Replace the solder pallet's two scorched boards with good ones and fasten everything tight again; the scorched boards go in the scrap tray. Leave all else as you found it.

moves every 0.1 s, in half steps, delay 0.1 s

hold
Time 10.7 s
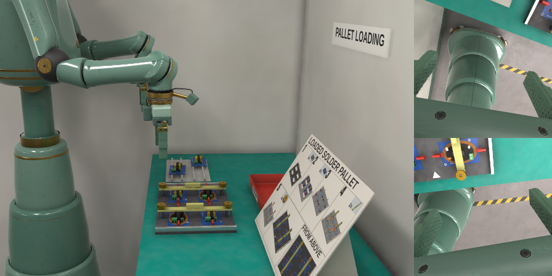C516 R471590544500600500518500402110e400535557 L447583644500600500518500402110e382534677

Le506500510
Le514498524
Le518496530
hold
hold
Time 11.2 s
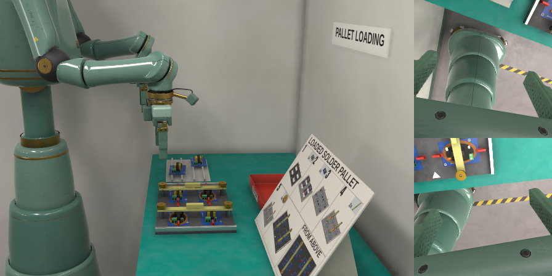C516 R471590544500600500518500402110e400535557 L447583644500600500518500402110e384533681

R498498500
hold
hold
hold
B500498500
B501493500
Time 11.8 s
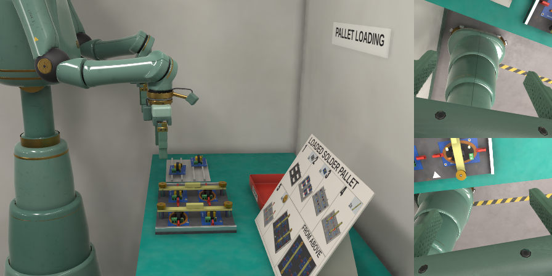C516 R471590544500600500518500402110e400535557 L447583644500600500518500402110e385533682

B502486500
B502479499
B503472499
B504466499
B504462499
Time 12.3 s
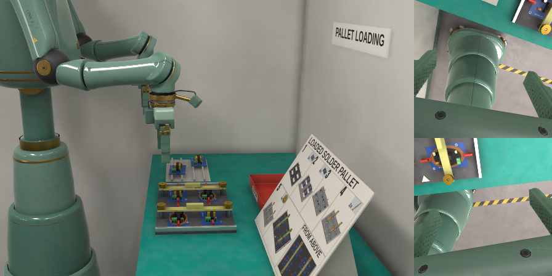C516 R474590534500600500518500402110e403535548 L450583633500600500518500402110e387533673

B505458499
B506454499
B506451499
B505450499
B505449499
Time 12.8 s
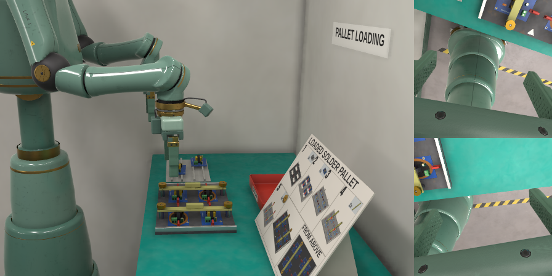C516 R480590512500600500518500402110e409535525 L456583612500600500518500402110e395533651

B506448499
B506451499
B505453498
B505455498
B505460499
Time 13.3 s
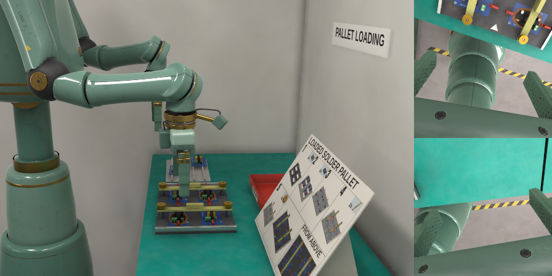C516 R488590483499600500517500402110e417535499 L465583583500600500517500401110e403533624

B504464500
B503470500
B503476499
B502482499
B501489500
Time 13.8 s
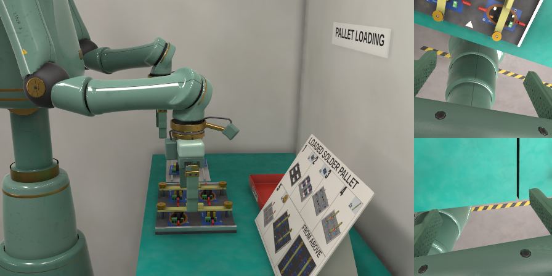C516 R493590466500600500517500401110e422535481 L470583566500600500517500401110e408533607

hold
hold
hold
hold
L502496498500504500500
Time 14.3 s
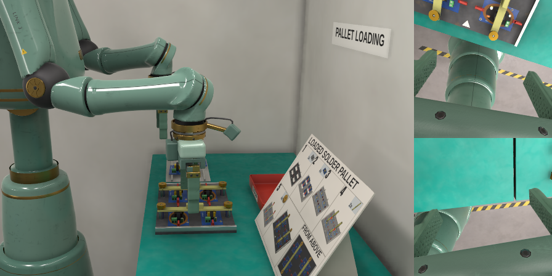C516 R493590465500600500517500401110e422535479 L470583565500600500517500401110e409533604

L506494500500512498500
L510490506500518498500
L514486508498524496500
L516480508498532496500
L518478508498540496500
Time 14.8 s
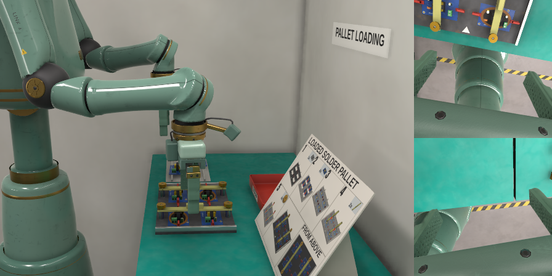C516 R493590465500600500517500401110e422535479 L473580566502600499501499400110e410532606

L522474510500548494500
L524470512500554492500
L526466516500558492500
L526462516502564494500
L524460518504572492500
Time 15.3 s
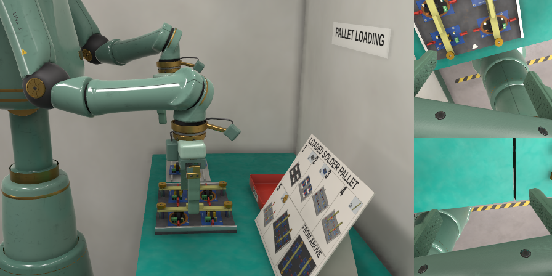C516 R493590465500600500517500401110e422535479 L478573569507600497459500409110e416530613

L524456518504576490500
L522454520504580492500
L520452522506584492500
L518450524508590490500e533464549
L516448524510592490500e533460551
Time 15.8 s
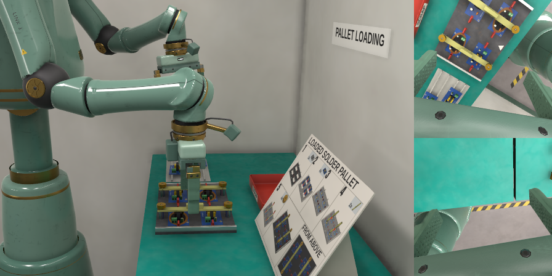C516 R493590465500600500517500401110e422535479 L485560575512599494406510469110e423523623

L512448526512594492500e529458546
L508446528514596492500e525458544
L504446528514596494500e523454546
L500448530514598494500e521452546
L495450532514598496500e517452546
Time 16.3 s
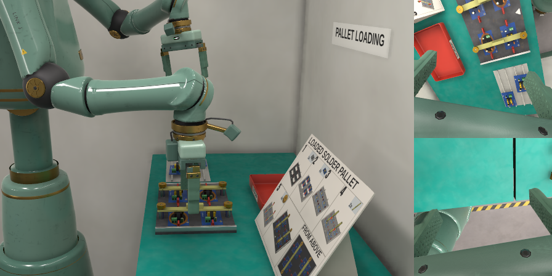C516 R493590465500600500517500401110e422535479 L487546582515599494418515556110e431512636

L491450532514598496500e515450546
L487450532514594498500e511448544
L485452532514594498500e507448540
L482456532514592500500e503450540
L480456532514590502500e501450540
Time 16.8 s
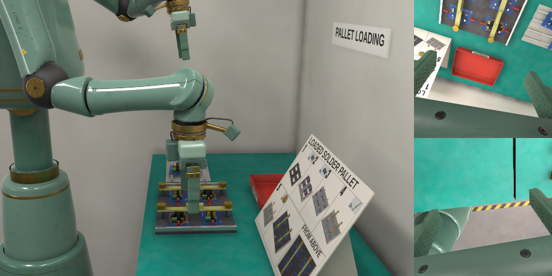C516 R493590465500600500517500401110e422535479 L485534590513599495487507599110e434498649

L478458532512584502500e499452536
L476460530510580502500e495452534
L476464530510578504500e493454532
L474466528508574504500e494458526
L474468526506568506500e492462526
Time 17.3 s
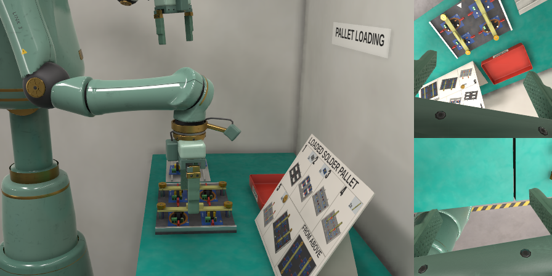C516 R493590465500600500517500401110e422535479 L479523599509600497562497579110e434485658

L476470524506564506500e492466522
L476474522506558504500e492468518
L478478518504550504500e490466520
L478480516502544506500e490470518
L482482514502538504500e492480512
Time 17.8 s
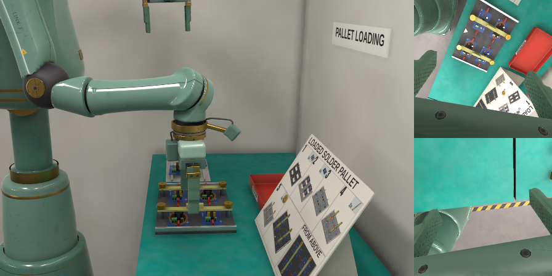C516 R493590465500600500517500401110e422535479 L472515605503600499596497528110e431476665

L484486512502532504500e492482512
L488490510502524504500
L490490506500518502500
L494494504500512502500
L496498502500506502500
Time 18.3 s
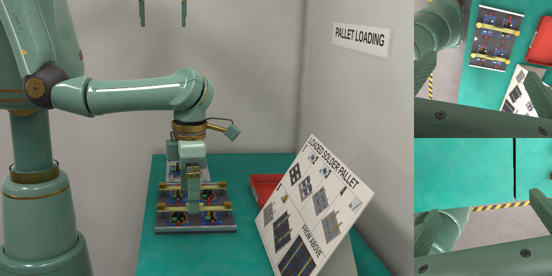C516 R493590465500600500517500401110e422535479 L468512608501600500600499504110e429472667

hold
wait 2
R498500496498500500500
R496500492494498502500
R492502486488496504500
R490504480482496506500
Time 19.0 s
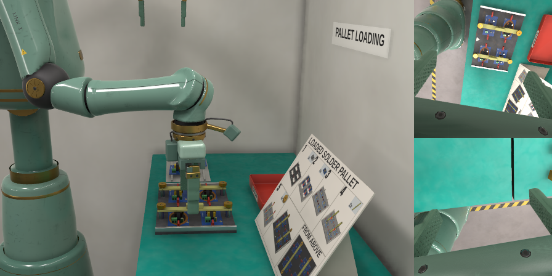C516 R493590464499600498518498402110e422535478 L468512608500600500600500502110e429472668

R488502474476496506500
R489500468472494506500
R487496462466492507500
R487492456460490509500
R489486452454488507500
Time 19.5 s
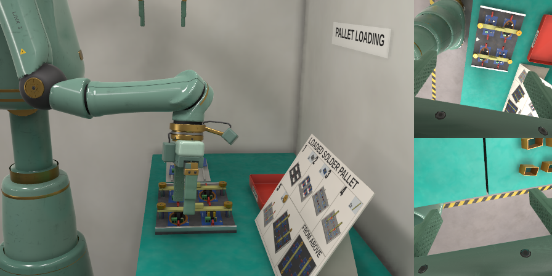C516 R490590456494596474524476406110e421535477 L468512608500600500600500502110e429472668

R491478450450486505500
R495468450446484505500
R501458452442482503500
R509446458438480501500
R518434468434476497500
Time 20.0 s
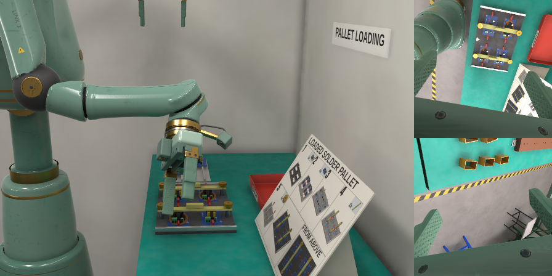C516 R488583443497573432537438431110e419535474 L468512608500600500600500502110e429472668

R528420484432474493500e494498486
R536406501430470489500e498496484
R542394521428466483500e500496488
R545386545428464479500e504496492
R549378571428462473500e512496494
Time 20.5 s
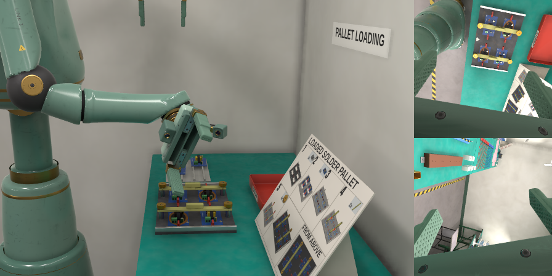C516 R497560441523517404540409493110e418535471 L468512608500600500600500502110e429472668

R548364597429460465500e520496496
R548348623431460457500e534492503
R542330643433462447500e552488509
R528314658435462437500e566480515
R503308672435464429500e574474519
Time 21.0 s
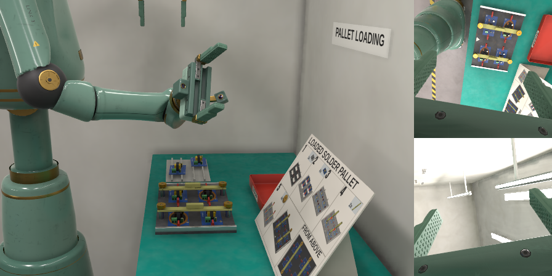C516 R509522469547447429498419559110e425533471 L468512608500600500600500502110e429472668

R473318678435468425500e578468521
R445340679435472421500e578462521
R419366679435474419500
R399400670435476419500
R387436660435480417500
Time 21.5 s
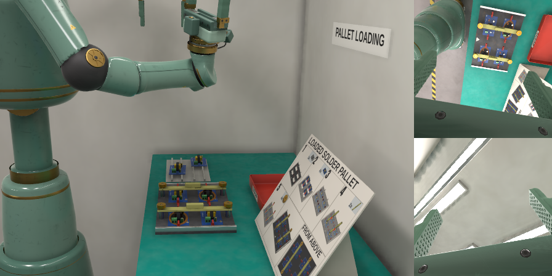C516 R503481512510402480445478581110e444524477 L468512608500600500600500502110e429472668

R384472648435482413500
R390506632437486413500
R402538612439490413500e556438515
R419564593439492413500e550438515
R443582575441494415500e548434513 L498498500
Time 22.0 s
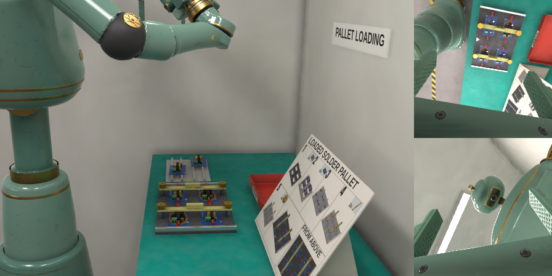C516 R471473555432434532455572553110e461509482 L468512608500600500600500502110e429472668

R469594556445496417500e544430513
R495598536449498419500e538432511
R520594518451500419500e534432509
R540590505455502421500e528436508
R558580493457502425500e524436508
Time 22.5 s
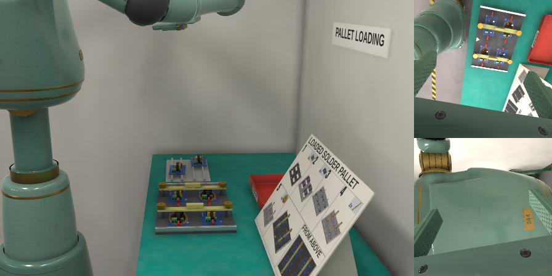C516 R465499568411518543522597506110e472492485 L468512608500600500600500502110e429472668

R572566483461504429500e522440508
R584550475463504433500e516444506
R590534469465504437500e512448506
R589520467469504444500e510450504
R587508467473504448500e508454504
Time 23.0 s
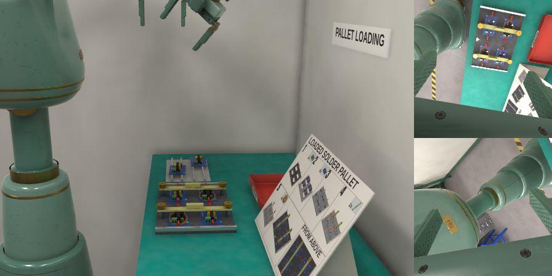C516 R485515563445579526575561474110e477477487 L468512608500600500600500502110e429472668

R583498467477504452500e506460502
R574490469479504458500e504464502
R564488471481504464500e502466500
R554484477484504470500e502476504
R544484481488502474500
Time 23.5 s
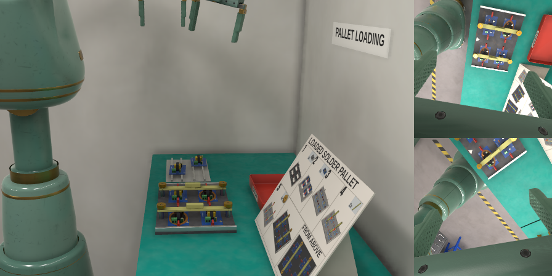C516 R507515554484598508591518462110e478466488 L468512608500600500600500502110e429472668

R534486487490502480500
R522488488494502486500
R512492494
R504498498498500498500
hold
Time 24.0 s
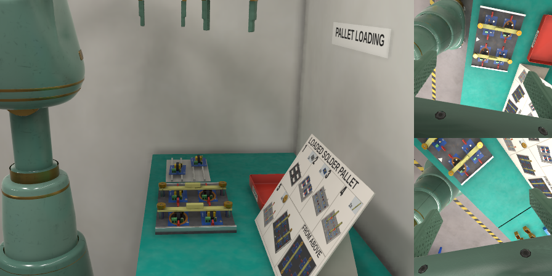C516 R515512551500600501592501460110e479462488 L468512608500600500600500502110e429472668

hold
hold
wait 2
R496498498
hold
hold
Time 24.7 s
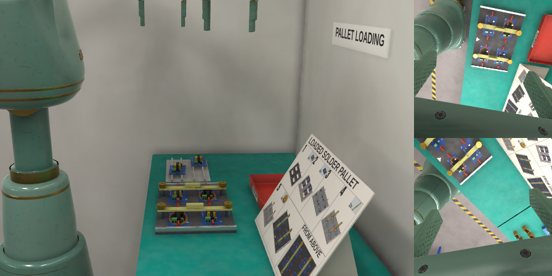C516 R515512551500600500592500460110e479462489 L468512608500600500600500502110e429472668

hold
R500502500 L500502500
R500506500e500508498 L500506500e500500502
R498512500 L498512500e500504502
R498518498e500518498 L498518500e500514502
R500524498e500522498 L500524500e500524500
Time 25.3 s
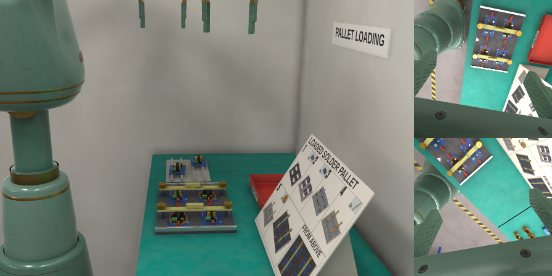C516 R515513551500600500592500460110e479463488 L468513608500600500600500502110e429473668

R500532500e500530498 L500532500e500532500
R500538500e500534498 L500538498e500534502
R498544500e502540498 L498544500e500540502
R498548500e502546498 L498548500e500546502
R500550500e502548498 L498550500e500548500
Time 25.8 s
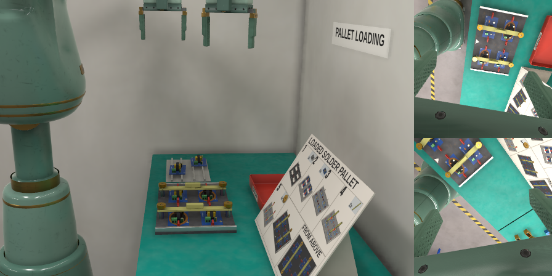C516 R515522550500600500592500460110e479472488 L468522608500600500600500502110e429481668

R500546500e502544498 L498546498e500544500
R498538500e502538498 L500538498e502538500
R498538500e502538498 L500538500e502538500
R500538498e502538498 L498538500e502538502
R500542500e502542498 L498544500e502542502
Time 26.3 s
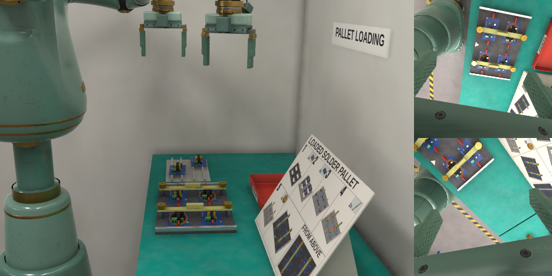C516 R515535550500600500592500460110e479484488 L468535608500600500600500502110e429493668

R500544500e504544498 L500544500e502544502
R498544500e504546498 L500544500e502544502
R498542500e504544498 L500542500e502542502
R498544500e504544498 L498544500e502544502
R500542500e504542498 L498542500e504542502
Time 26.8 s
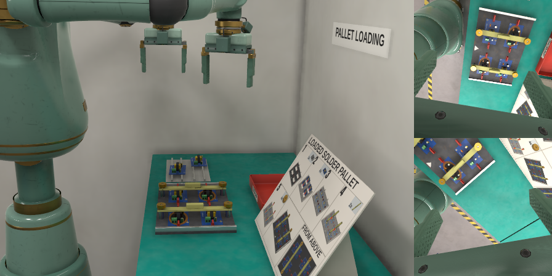C516 R515547550500600500592500460110e480496487 L468547608500600500600500502110e429505669

R500544500e504544498 L500542498e504542502
R498544500e504542496 L500542498e504542502
R498540500e504540496 L500540500e504540502
R500542498e506542498 L498542500e504542502
R500542500e506544496 L498542500e504542502
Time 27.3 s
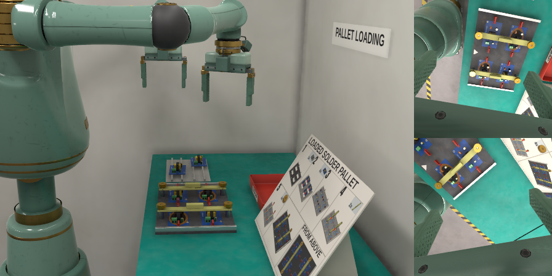C516 R515559551500600500592500460110e481507487 L468559608500600500600500502110e430516669

R500542500e506544496 L500542500e504542502
R500540500e506542496 L500542500e504540502
R498540498e506540496 L498540500e506540502
R498538498e508542496 L498538500e506540502
R498542500e508544496 L500540500e506542502
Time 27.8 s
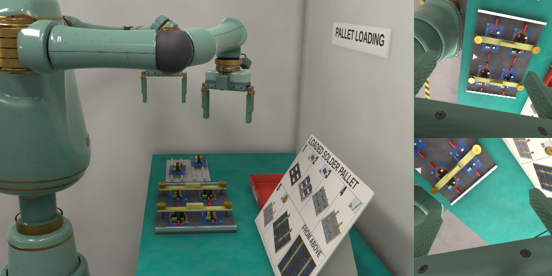C516 R515571550500600500592500460110e483519486 L468571608500600500600500502110e431528670

R500542500e508542498 L500540500e506540502
R500538500e508540498 L500538500e506538502
R498538500e508540498 L498540500e506540502
R498538500e508540496 L498540500e508538502
R500540500e510542496 L500540498e508540502
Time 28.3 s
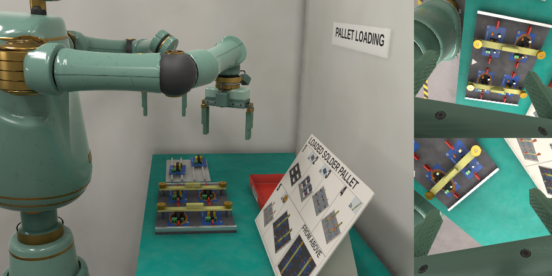C516 R515582550500600500592500460110e485530485 L468582608500600500600500502110e433539671

R500540500e510542496 L500540498e508540502
R500540500e510542496 L500538500e508540504
R498542500e510544496 L498540500e508542504
R498538500e510542496 L498538500e508538504
R500536500e510540496 L498538500e508538504
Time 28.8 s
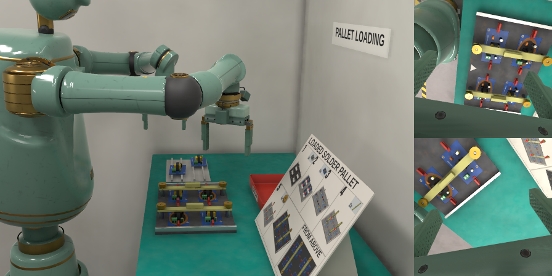C516 R515592550500600500592500460110e488542484 L468592608500600500600500502110e435550672

R500538500e510540496 L500540500e510540504
R498540500e512542496 L500540500e510540504
R498542498e512546494 L498542500e510542504
R498538498e512544494 L498540500e510540504
R500536498e512540496 L498536500e512536504
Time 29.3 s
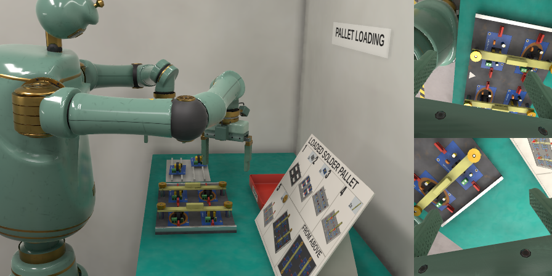C516 R515604551500600500592500460110e491553483 L468604608500600500600500502110e437560673

R500528500e514536496 L498528500e512532504
R498522500e512528496 L498522500e512526504
R498514500e508518500 L500516498
R498508500 L498510498
L498502500
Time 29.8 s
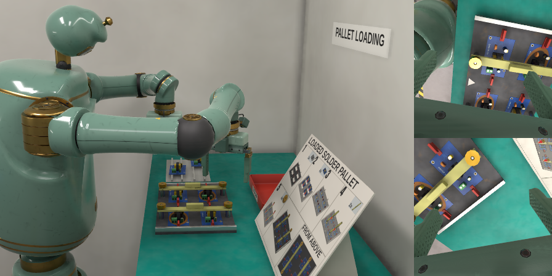C516 R515611550500600500592500460110e494562482 L468611608500600500600500502110e440568674

hold
hold
hold
hold
R502514516500500500472 L496514482500508500471
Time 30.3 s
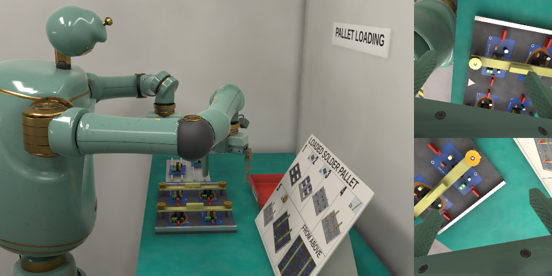C516 R515612550500600500592500460110e494562482 L468612608500600500600500502110e440568674

R507530536500502500460 L493530464500516500460
R511552548502502500460 L493554452500520500460
R511564550502502498471 L493566452500520498472
R505558534 L495558466500512498500
R502538512 L496538488
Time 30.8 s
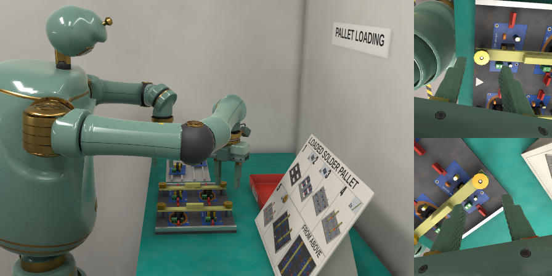C516 R517622560500600500591500459043e494568491 L467622599500600500599500488042e446577668

R500518502 L498518498
R500506500
R500500500500502500500 L500500500
hold
R498500500500500500500 L500502500
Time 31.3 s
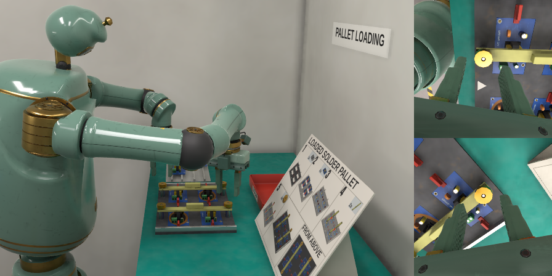C516 R518627561500600500591500458043e494571493 L467627598500600500599500487042e446581667

R500514500 L500512500
R502528500 L500524498
R500536500 L500534498
R500536500 L500536500
R498528500 L498528500
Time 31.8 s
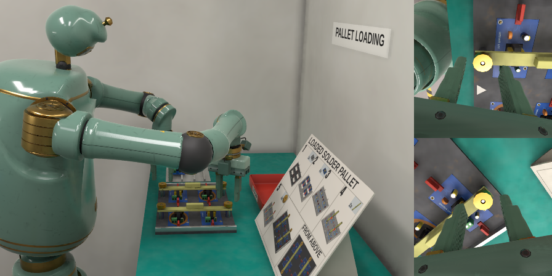C516 R518632561500600500591500458043e493574493 L467632597500600500599500487042e445585666

R498518500 L498518500
R500508500 L498508500
L498502500
R498500500
R498500500500500500460 L500500500500502500460
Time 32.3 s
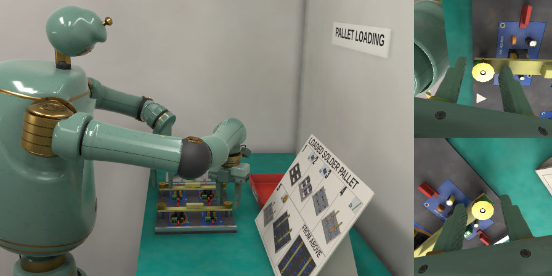C516 R518637561500600500591500458043e493577494 L467637598500600500599500487042e443588666

R498500500500500500460 L500500500500502500460
R498500500500500500470 L500500500500500500460
hold
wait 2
R498500500500456500500 L500498500500456500500
R498500500500410500500 L500498500500410500500
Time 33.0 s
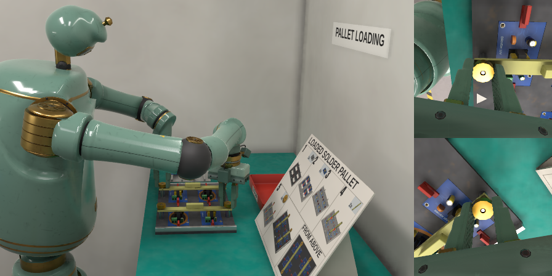C516 R518637561500600500591500458024e493577494 L467637598500600500599500486024e443588666

R498500500500394500500 L500498500500392500500
R498500500500392500500 L500498500500392500500
R498500500500392500500 L500498500500392500500
R498500500498394500500 L500498500500394500500
R498500500498392500500 L500498500500394500500e504488502
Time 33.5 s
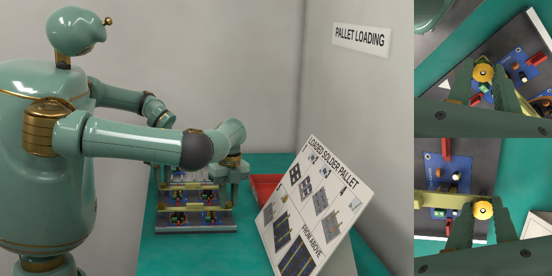C516 R518637561500600501592500539023e494572494 L467637598500600500577500564024e445583667

R498500500500392500500 L500498500500394500500
R498500500500392500500 L500498498500392500500
R498500500500392500500 L500498498500392500500
R498500500500392500500 L500498500500392500500
R498500500500394500500 L500498500500394500500
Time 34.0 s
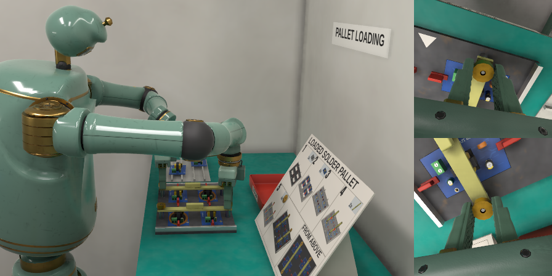C516 R518637561500600500506500600023e494566495 L467637598500600500476500597024e446579667

R498500500500394500500 L500498500500394500500
R498500500500392500500 L500498498500392500500
R498500498500392500500 L500498498500392500500
R498500498500392500500 L500498498500394500500
R498500498500392500500 L500498498500394500500
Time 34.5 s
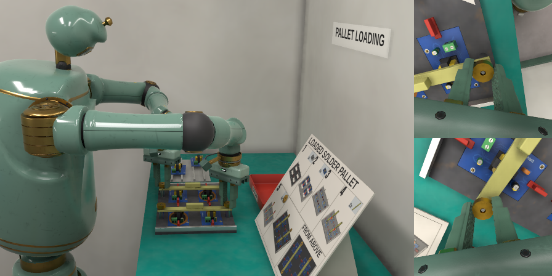C516 R518637562500600500419500559023e495562496 L467637598500600500405500532024e448574668

R498500500500394500500 L500498498500392500500e504490500
R498500500500394500500 L500498498500392500500
R498500498500394500500 L500498498500394500500
R498500498500392500500 L500498498500392500500
R498500498500392500500 L500498498500392500500
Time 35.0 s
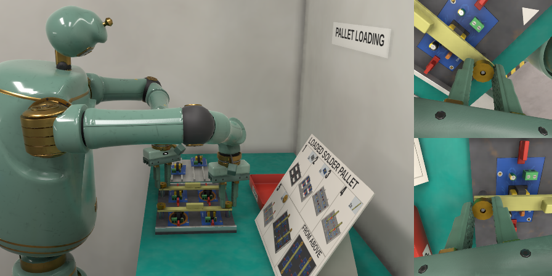C516 R518637562500600500407500463023e495559497 L467637598500600500422500437024e449570667

R498500498500392500500 L500498498500392500500
R498500498500392500500 L500498498500392500500
R498500498500392500500 L500498498498394500500
R498500498500392500500 L500498498498394500500
R498500498500392500500 L500498498500392500500
